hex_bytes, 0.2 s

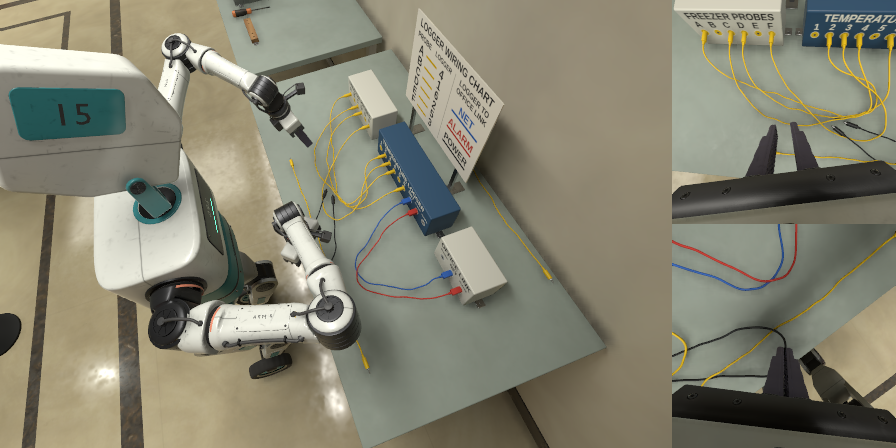R -131 935 368, 11 99 -8, -44 -3 -90, 3. L -158 831 774, 29 94 18, 53 1 -85, 24. Base. Camera 973, -6 88 47, 100 7 0

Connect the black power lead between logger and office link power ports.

8BE8E46C978A800815FFF800800800800800800D08800800800
